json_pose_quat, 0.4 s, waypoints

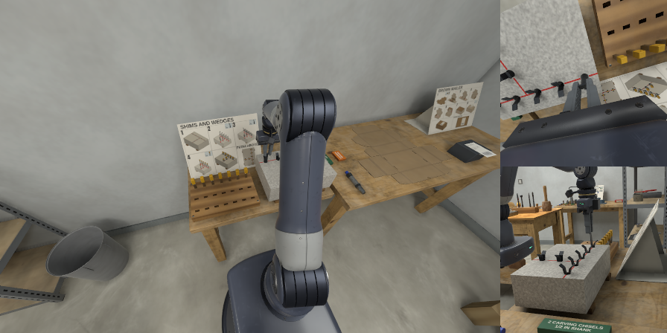R 562 -109 155, -1 2 -100, 3 100 2, 14. Base. Camera 18 131 699, 65 -18 -74, -27 -96 0
{"arm": {"position": [0.562, -0.109, 0.155], "rotation": [0.003, -0.016, -1.000, -0.009], "gripper": 0.014}, "base": [0.000, 0.000, 0.000]}

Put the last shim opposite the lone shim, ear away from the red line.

{"arm": {"position": [0.560, -0.109, 0.109], "gripper": 0.000}}
